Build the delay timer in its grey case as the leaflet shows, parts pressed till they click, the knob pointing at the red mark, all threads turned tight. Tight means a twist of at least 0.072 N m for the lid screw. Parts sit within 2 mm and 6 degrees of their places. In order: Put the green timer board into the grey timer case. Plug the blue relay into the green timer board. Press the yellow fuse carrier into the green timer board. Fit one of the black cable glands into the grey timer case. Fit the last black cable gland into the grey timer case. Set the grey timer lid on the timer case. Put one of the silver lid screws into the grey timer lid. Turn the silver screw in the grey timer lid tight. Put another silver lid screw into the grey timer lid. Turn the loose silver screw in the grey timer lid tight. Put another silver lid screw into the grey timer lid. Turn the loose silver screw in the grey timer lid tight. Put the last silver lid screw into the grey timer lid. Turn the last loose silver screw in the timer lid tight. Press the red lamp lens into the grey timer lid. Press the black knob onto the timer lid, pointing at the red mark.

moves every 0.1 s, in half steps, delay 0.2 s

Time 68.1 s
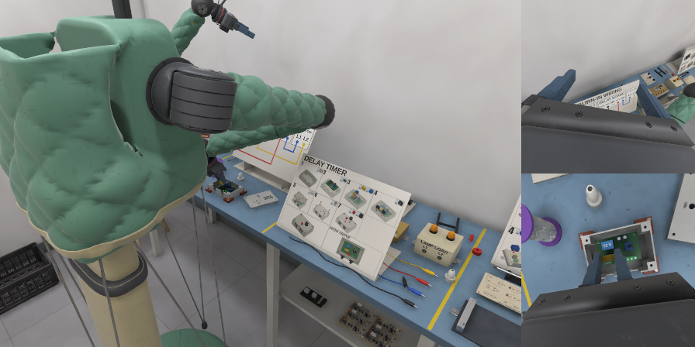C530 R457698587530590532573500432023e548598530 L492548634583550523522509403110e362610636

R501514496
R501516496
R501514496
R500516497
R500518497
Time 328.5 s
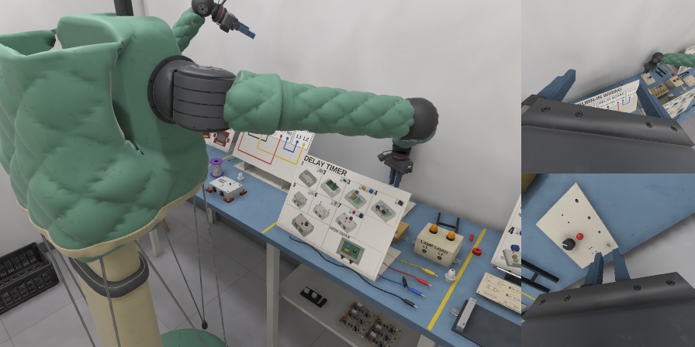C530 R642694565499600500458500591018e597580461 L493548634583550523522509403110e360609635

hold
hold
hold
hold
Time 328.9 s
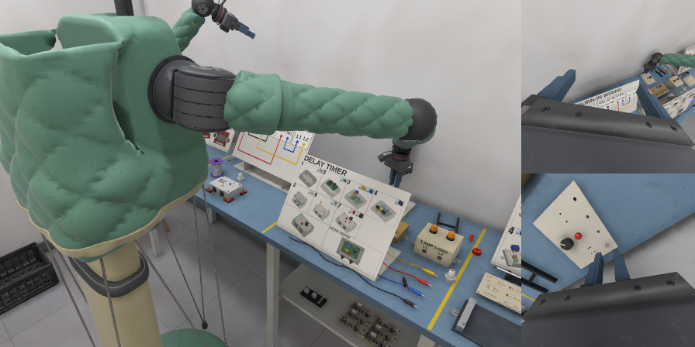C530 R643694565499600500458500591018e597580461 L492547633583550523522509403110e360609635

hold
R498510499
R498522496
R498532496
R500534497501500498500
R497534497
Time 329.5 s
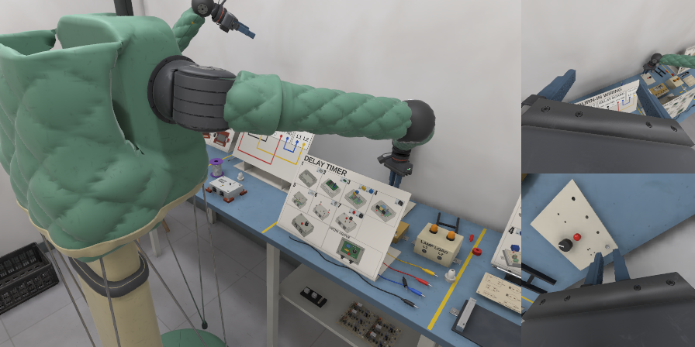C530 R643698565499600500458500591018e596583463 L492548634583550523522509403110e360609635

R498526496
R500518497
R500514497
hold
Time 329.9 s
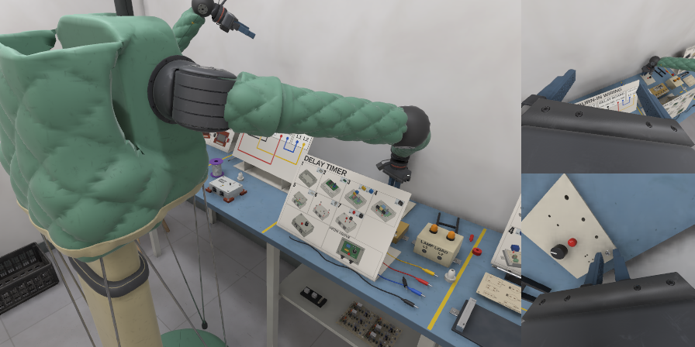C530 R643705565500600500458500591018e594587464 L493548634583550523522509403110e360609635

hold
R498496499
R497496497500500500482
hold
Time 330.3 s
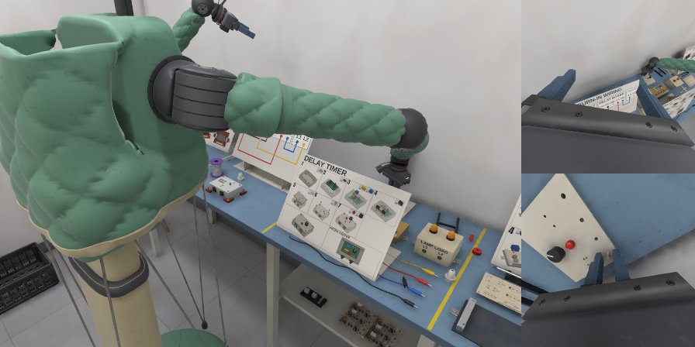C530 R643707565500600500458500591018e594588465 L492548634583550523522509403110e360609635

hold
hold
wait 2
R498482499
R497468497
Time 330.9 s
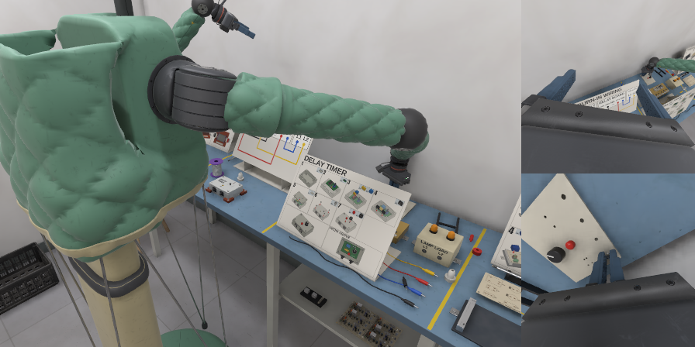C530 R643707565500600500458500591008e594588465 L492548634583550523522509403110e360609635

R488454487500498500500e505478497
R477448475500494500500
R471440472500492500500
R467436474500492500500
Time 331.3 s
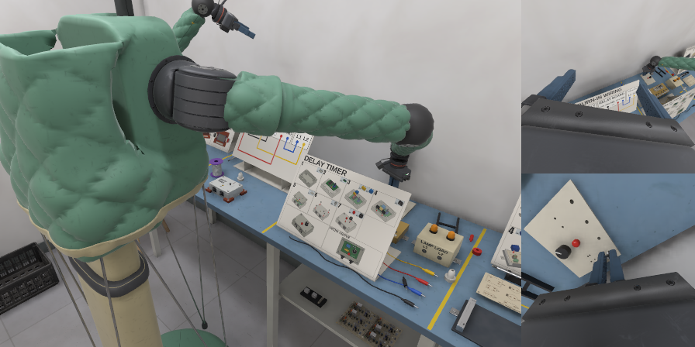C530 R640699563500600500457500590008e597581459 L493548634583550523522509403110e360610635

R462422483499490502500
R458406493499486502500
R462410498499486502500
R466418499500488500500e504462498
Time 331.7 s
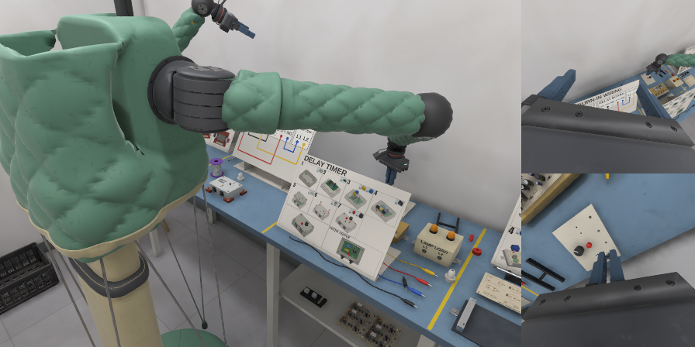C530 R633683560500600500450500586008e600571449 L492547633583550523522509403110e360610635

R467424501500490500500
R467424501499490502500
R462424501499490502500
R454416504500488500500
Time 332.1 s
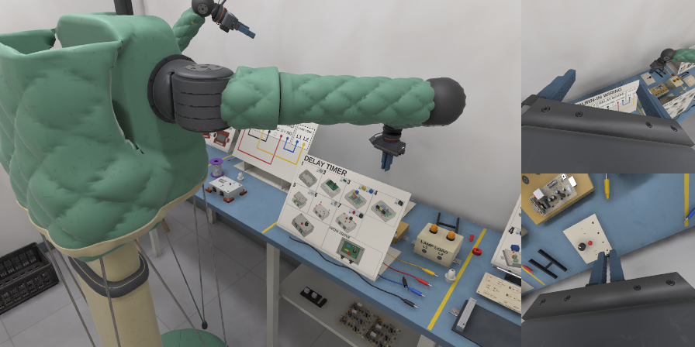C530 R626667560500600500443500582008e602561445 L492548633583550523522509403110e360609635

R442420508500486500500
R434428509499486502500
R423440512499486502500e497474519 Le507506501
R416452511500486500500
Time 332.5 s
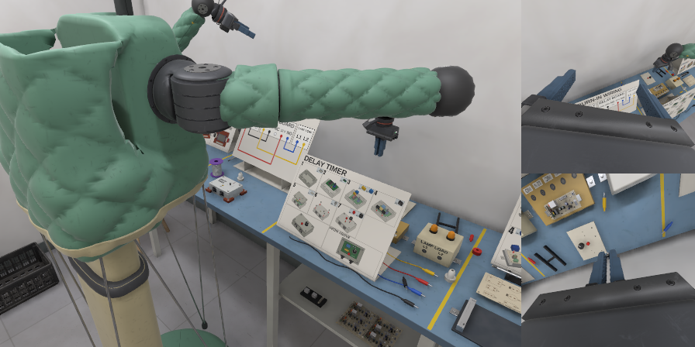C530 R615651562500600500435500576008e602554441 L493548633583550523522509403110e360609635

R406462513500486500500
R402472512500486500500
R392482514500484500500
R389490514499484502500e494496546
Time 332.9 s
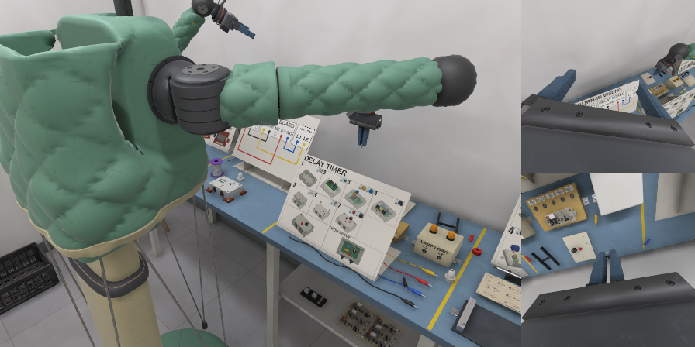C530 R596644565501600500428500569008e602549443 L492548634583550523522509403110e360609635

R388496516499486502500e492498557
R388496516502486501500e491502559
R385498516502486501500
R386498514500486500500
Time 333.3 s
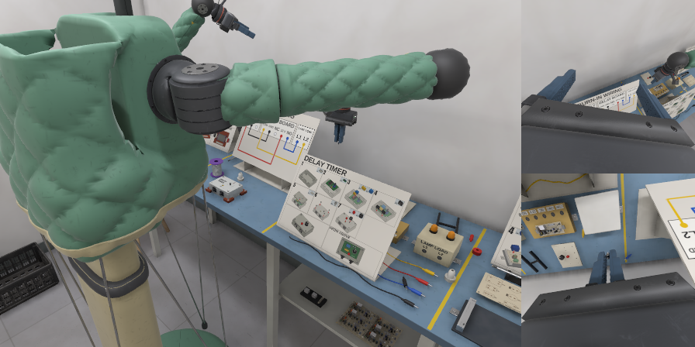C530 R572643568500600500420500561008e601547451 L492548634583550523522509403110e360609635

R383498515499486502500
R389498514500486500500e483504571
R390498516502486501500e481504574
R389496514502486501500 Le514510499
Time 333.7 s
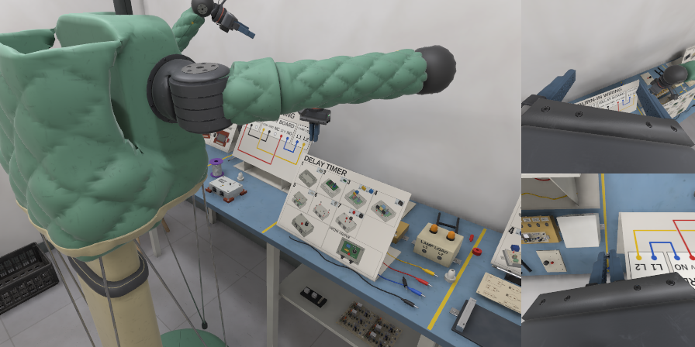C530 R548643572501600500415500552008e598547463 L492548634583550523522509403110e360609635

R387496513500486500500
R389500511500486500500
R386496514499484502500e467506586
R386498514500484503500e464504586
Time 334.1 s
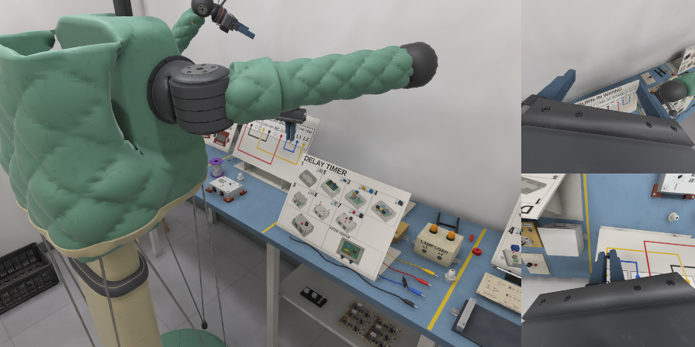C530 R525643576501600500410501543008e594548477 L492548634583550523522509403110e361610635

R388496516502486501500e460506585
R387498513500486500500
R390500513500486500500
R390494516502486501500
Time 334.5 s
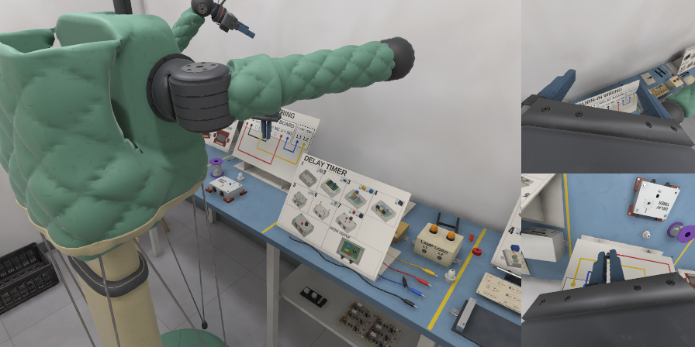C530 R500643579500600500406500533008e586548495 L492548634583550523522509403110e361610635

R392506514502486501500
R397514511500486500500
R404524509500486500500
R413534508500484500500
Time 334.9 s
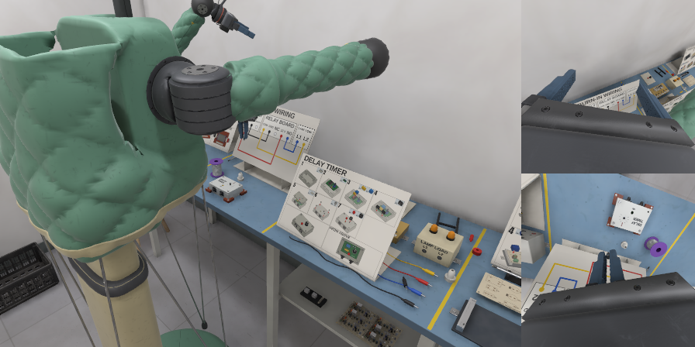C530 R478644583500600500403500523008e575551512 L492548634583550523522509403110e361610635

R423546509502484501500e446538562 Le503506497
R431556509502486501500
R441566507502486501500
R451576505500486500500
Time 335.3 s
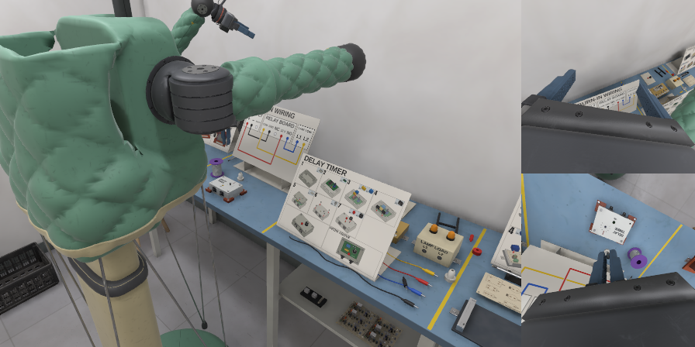C530 R461654585500600500401500512008e563558525 L492548634583550523522509403110e362610635

R459590501500486500500
R465596501503486500500
R467600501503486500500
R472592502502488501500
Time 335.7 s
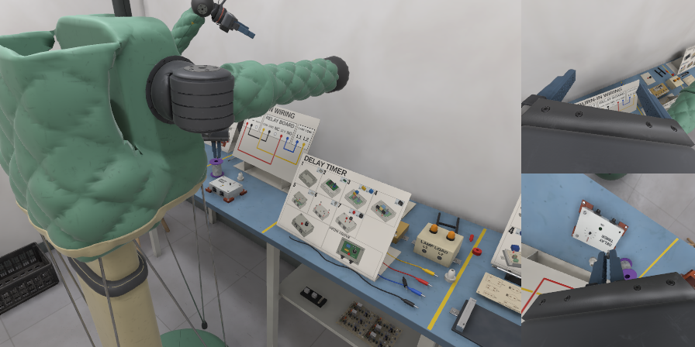C530 R451673587500600500400500502008e555570532 L492548634583550523522509403110e362610635

R475580502500490500500
R480566498500492500500
R486542498500494500500
R493524499503490500500
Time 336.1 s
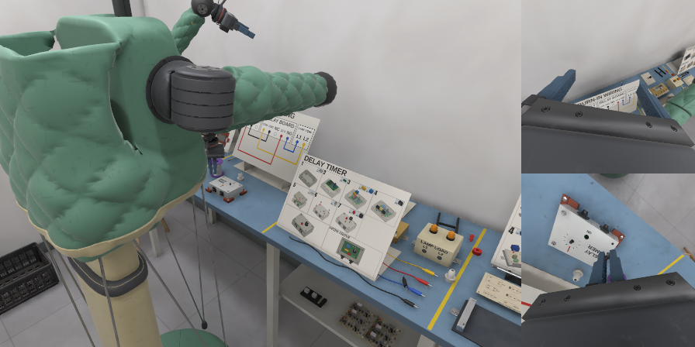C530 R446691588500600499400500494008e547582536 L492548634583550523522509403110e362610635

R496508499503466500500
R500500497500440500500
R500496497500426500500
R500496497500428500500
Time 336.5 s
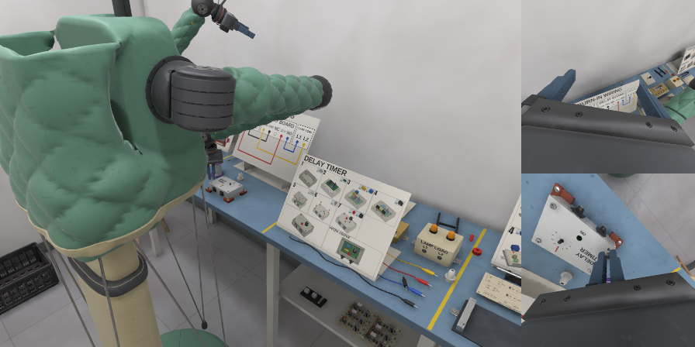C530 R445694588500600500405500470008e545581537 L492548634583550523522509403110e362610635

R500498497500454500500
hold
hold
R500496497
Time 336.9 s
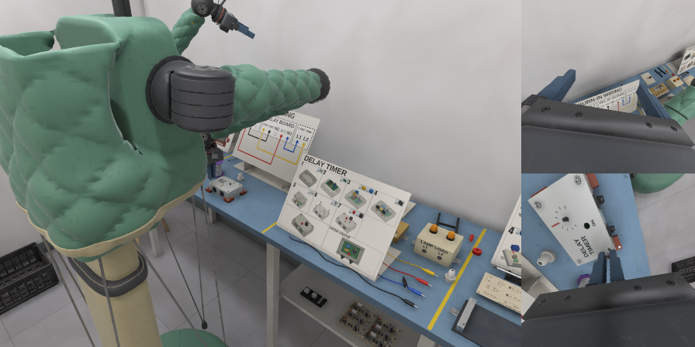C530 R445695588500600500420500440008e544578539 L492548634583550523522509403110e362610635

hold
hold
hold
hold
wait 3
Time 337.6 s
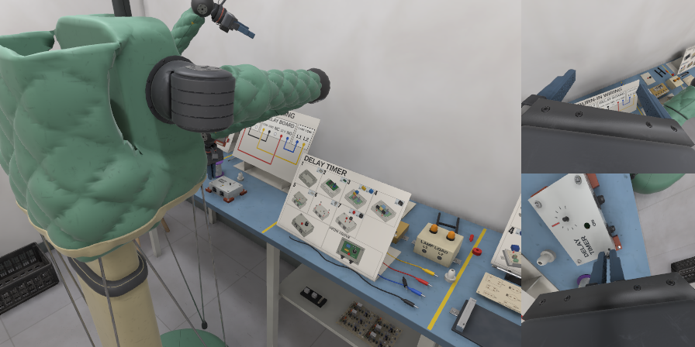C530 R445694588500600500420500440008e544578539 L492548634583550523522509403110e362610635

hold
R498504493
R497508492
R497510492
R498508496
R500506497
R501504498
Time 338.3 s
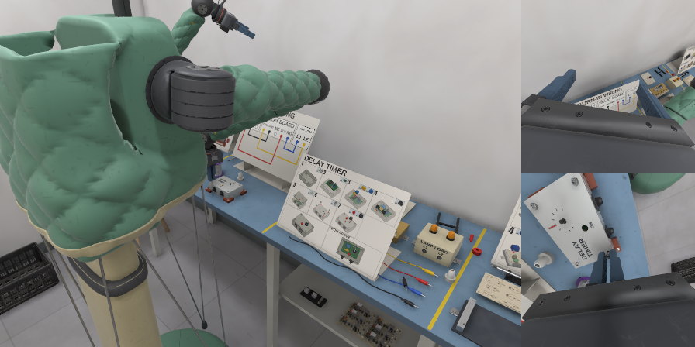C530 R445697587500600500420500440008e543579539 L492548634583550523522509403110e362610635

R500502497
hold
hold
hold
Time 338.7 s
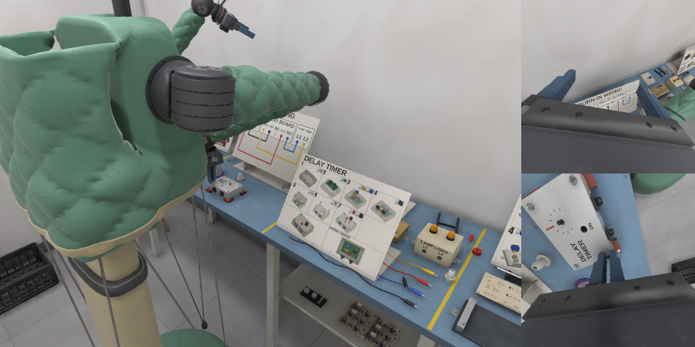C530 R445698587500600500420500440008e543580539 L492548634583550523522509403110e362610635

R500504497
R500510497
hold
R500500497500506500500
R500502497500546500500
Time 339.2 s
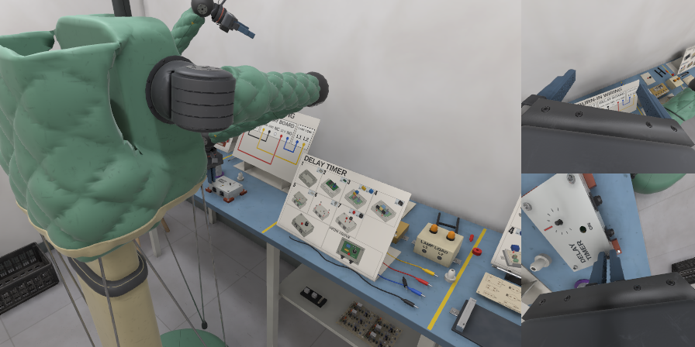C530 R445699587500600500420500440008e543581539 L492548634583550523522509403110e362610635

R500502497500588500500
R500500497500610500500
R500502497500614500500
R500502497500614500500
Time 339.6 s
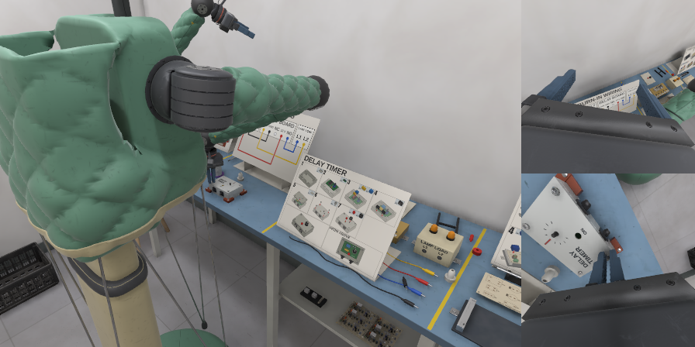C530 R444699587500600500402500478008e545587536 L492548634583550523522509403110e362610635

R503500497500618500500
R503500497500616500500
R501500496500614500500
R501500496502616501500
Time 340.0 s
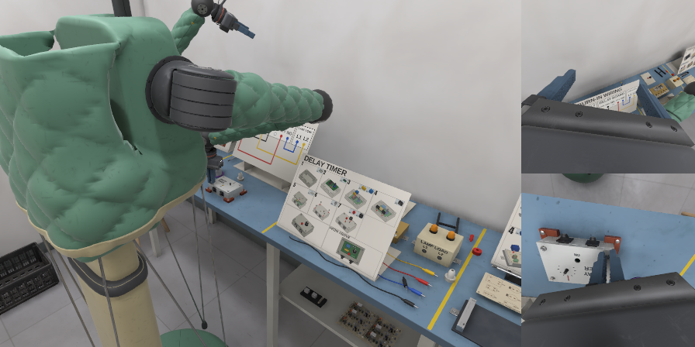C530 R444699587500600500418500558008e547598531 L492548634583550523522509403110e362610635

R501500496500616500500
R501500496500616500500
R501500496500614500500
R501500496500612500500
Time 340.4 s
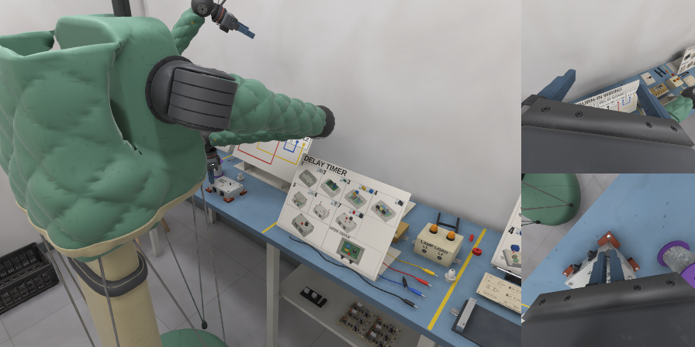C530 R444699587500600500489500599008e548610524 L492548634583550523522509403110e362610635

R501500496500614500500
R501500496500616500500
R500500494500616500500
R501500493500614500500
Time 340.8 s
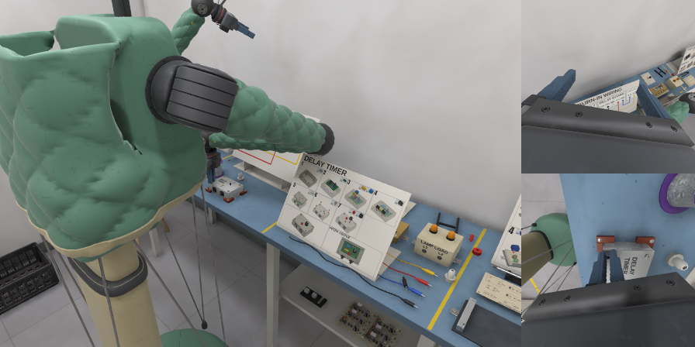C530 R444699587500600500566500575008e547624516 L492548634583550523522509403110e362610635

R501500493500616500500
R501500496498612499500
R501500496498614499500
R500500494500616500500e455574455
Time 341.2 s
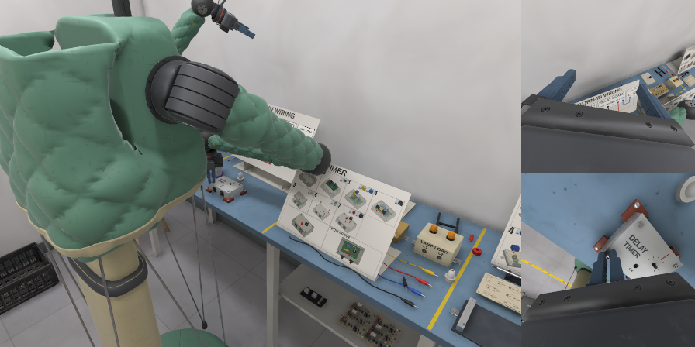C530 R444699587499600501600501501008e542638507 L492548634583550523522509403110e362610635

R500500494500616500500
R500500494500614500500
R501500496500606500510
R501500496500566500508e469530484
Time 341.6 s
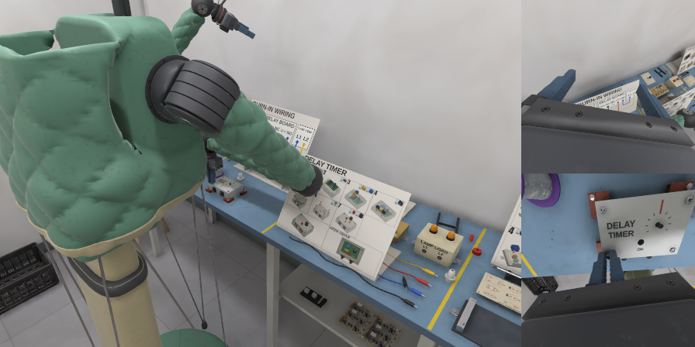C530 R445699587500600500567500426008e533653497 L492548634583550523522509403110e362610635

R500502497498528499500e493500505
hold
R498498499500492500500
R500498497500454500500
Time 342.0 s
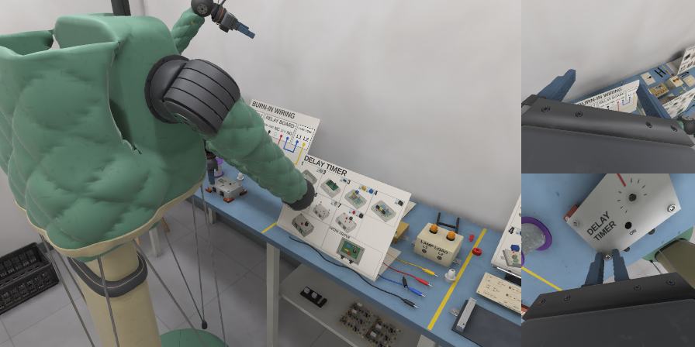C530 R445700587500600500532500405016e530656495 L492548634583550523522509403110e362610635

R500498497500412500500
R500498497500392500500
R500498497500386500500
R498498496500386500500
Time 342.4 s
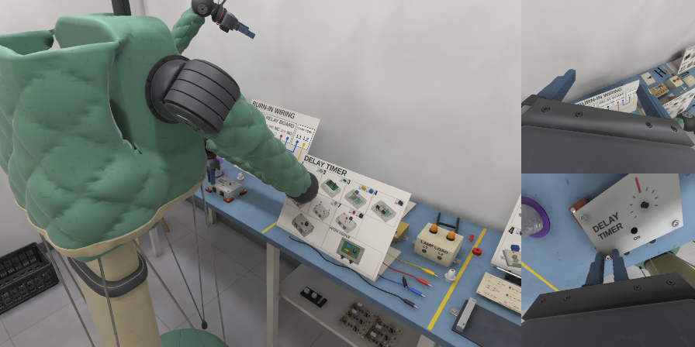C530 R445700587500600500568500426016e537647501 L492548634583550523522509403110e362610635

R500498494500386500500
R501498496499388502500
R501498496499390502500
R500498497500388500500
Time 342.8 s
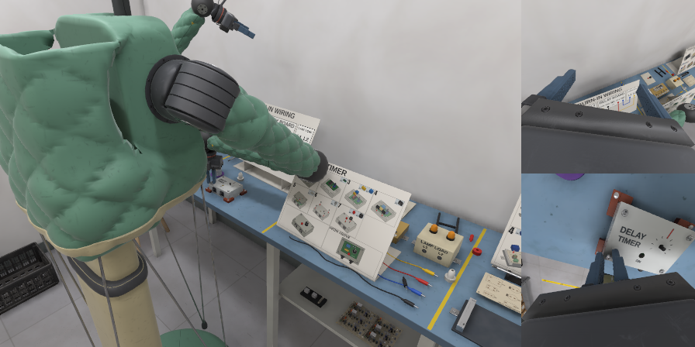C530 R444700587500600501600500500016e544632511 L492548634583550523522509403110e362610635

R501498498501388498500
R500498500500388500500
R501498498498388499500
R501498498500388500500
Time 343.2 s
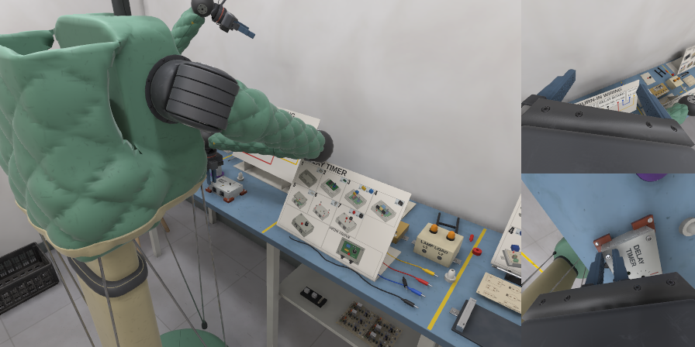C530 R444700587500600500569499573016e547618519 L492548634583550523522509403110e362610635

R501496498500388500500
R501498496500388500500
R500498497500386500500
R500498497500388500500
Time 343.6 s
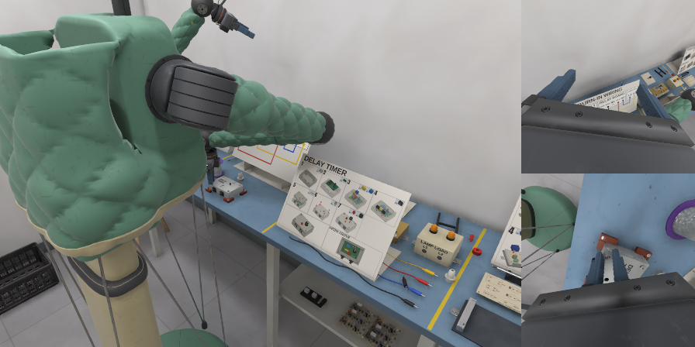C530 R444700587500600500494500600016e548605526 L492548634583550523522509403110e362610635

R501496498500390500500
R501496498500386500500
R500498497500388500500
R498496499500390500500
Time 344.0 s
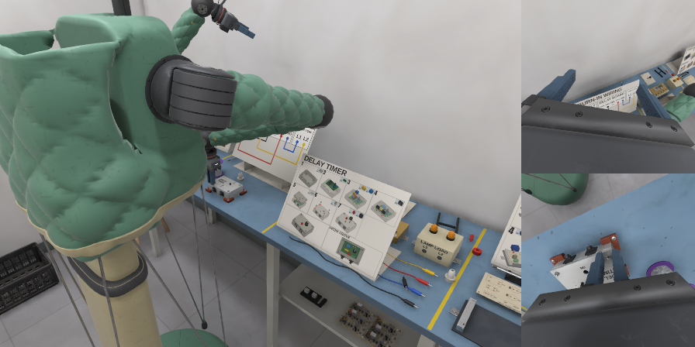C530 R445700587500600500423500564016e546593533 L492548634583550523522509403110e362610635

R498496499501388498500
R500498497500390500500
R500496497500388500500
R500498497500388500500
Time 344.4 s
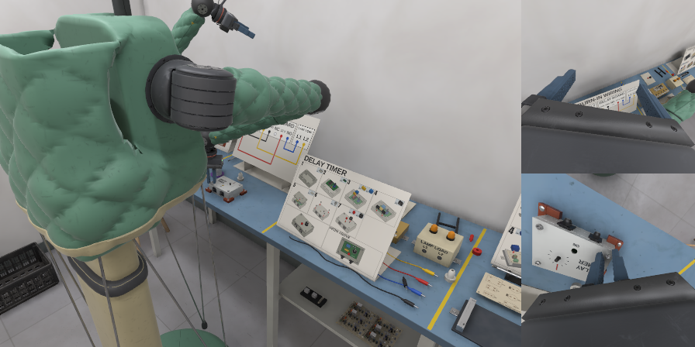C530 R445700587500600500401500488016e543583538 L492548634583550523522509403110e362610635

R500498497501396498500
R500496497500434500500
hold
R500498497
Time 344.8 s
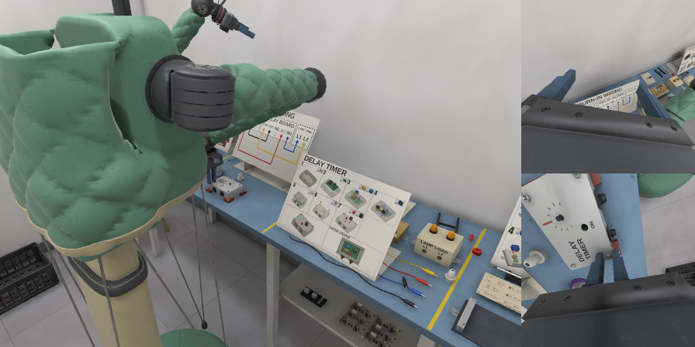C530 R445700587500600500437500422016e540575542 L492548634583550523522509403110e362610635

R500498497501500498484
hold
hold
hold
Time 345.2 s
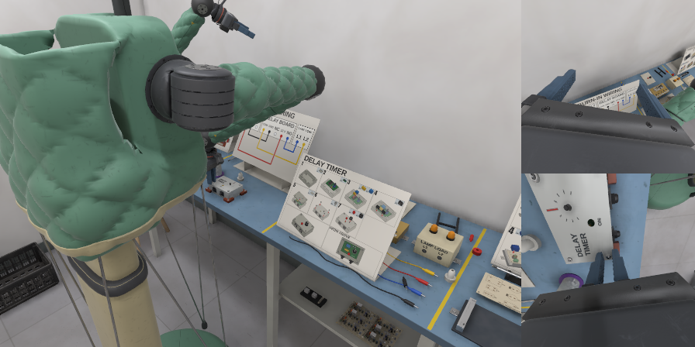C530 R445700587500600500441500420014e540575542 L492548634583550523522509403110e362610635

hold
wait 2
R500498497500508500500
R500498497500548500500
R500498497500590500500
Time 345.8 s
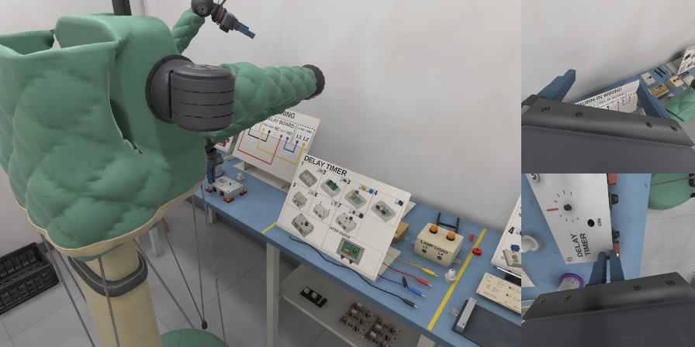C530 R445700587500600500439500421008e540576542 L492548634583550523522509403110e362610635

R501498496500610500500
R501498496502614501500
R501498496502616501500
R500498497500616500500
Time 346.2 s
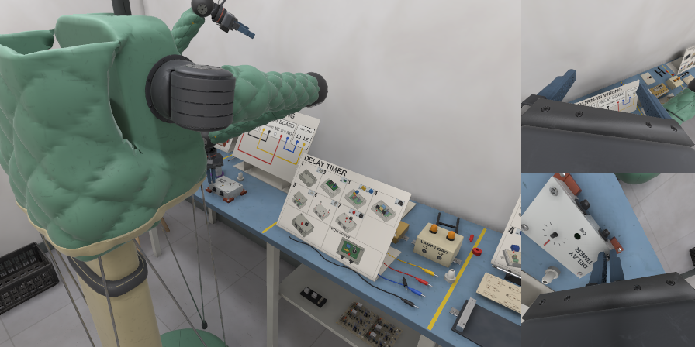C530 R444700587500600500402500480008e543583538 L492548634583550523522509403110e362610635

R500498497500614500500
R501498496500616500500
R501498496500614500500
R500498497500614500500
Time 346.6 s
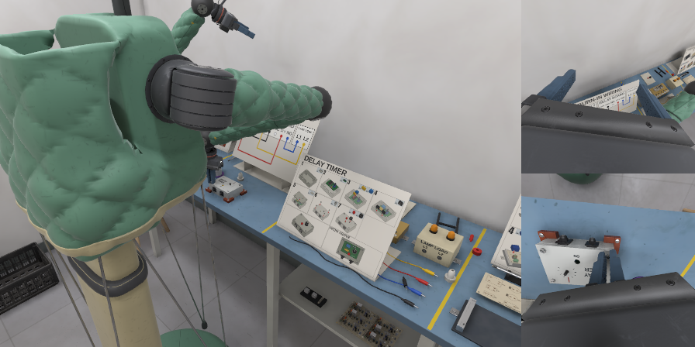C530 R444700587500600500420500560008e546594532 L492548634583550523522509403110e362610635

R500498497501614498500
R500498497500616500500
R501498496502612501500
R501498496500616500500
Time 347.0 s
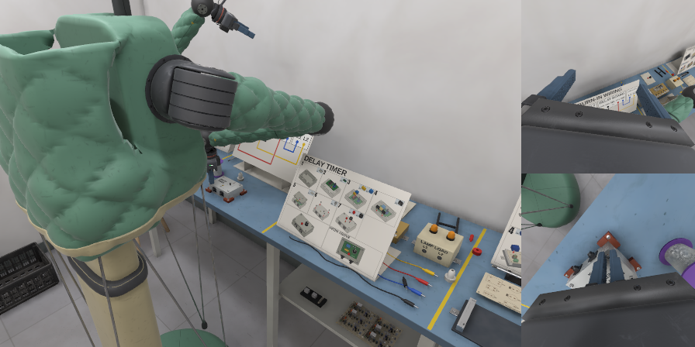C530 R444700587500600500491500600008e548606526 L492548634583550523522509403110e362610635

R501498496500614500500
R500498497501616498500
R500498497501614498500
R500498497500614500500
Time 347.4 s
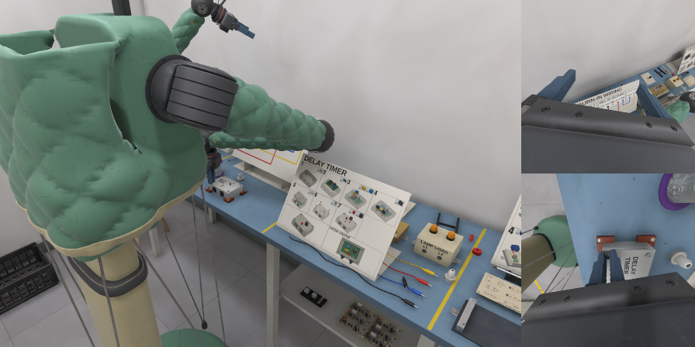C530 R444700587500600500569500573008e547619518 L492548634583550523522509403110e362610635

R500498497500616500500
R500498497501612498500e472574459
R501498496500616500500
R501498496500614500500
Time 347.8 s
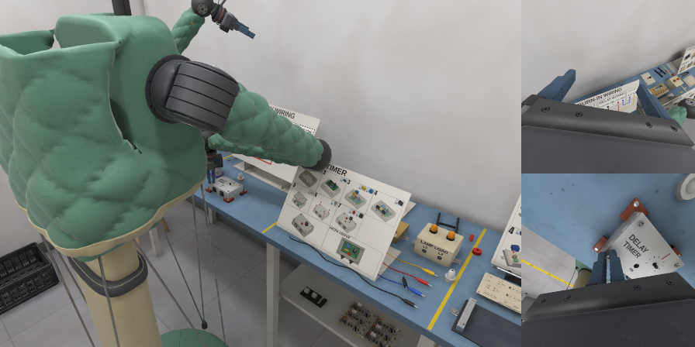C530 R444700587500600500600500498008e543634510 L492548634583550523522509403110e362610635

R500498497501616498500
R500498497501614498500
R500498497500614500500
R500498497500616500500
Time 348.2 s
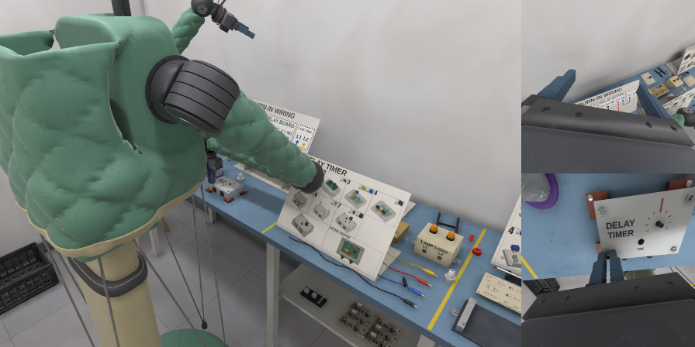C530 R445700587500600500566500425008e536649500 L492548634583550523522509403110e362610635

R500498497500616500500
R500498497501598498510
R498498496501520498508
R498498496500438500500
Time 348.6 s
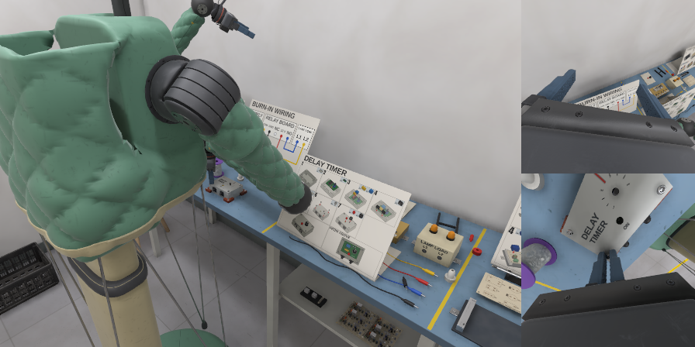C530 R445700587500600500492500400008e524662491 L492548634583550523522509403110e362610635

R501498498500394500500
R501498498500384500500
R500498497500384500500
R500498497500384500500
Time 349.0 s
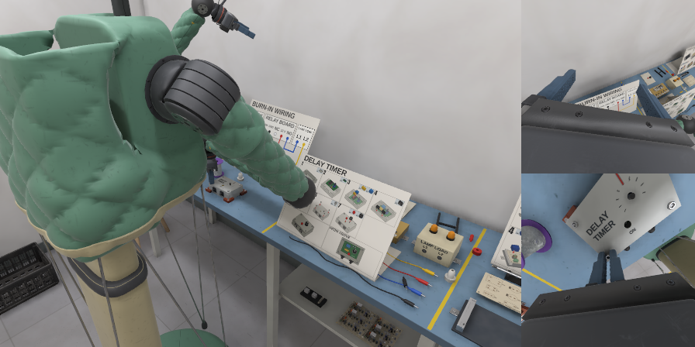C530 R444700587500600500549500413016e533652498 L493548634583550523522509403110e362610635

R501498498500384500500
R503498500501382498500
R501498498500384500500
R500498497500384500500
